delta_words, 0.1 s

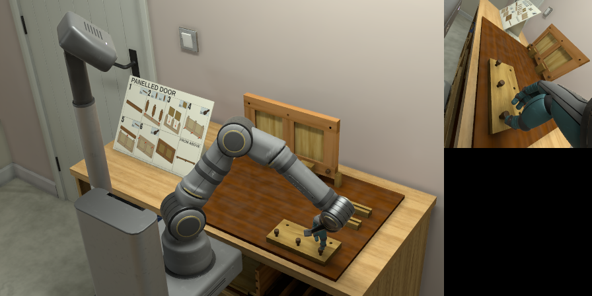R 198 1193 1351, 0 100 0, -14 0 99, 22, tips 13 22 105, 20 57 105, 5 57 105. Base. Camera 1269, -3 54 84, 100 6 0

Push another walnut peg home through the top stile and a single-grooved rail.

R down 14 tipaway 0 close 1t500500500i500500500m500500500 B500500500
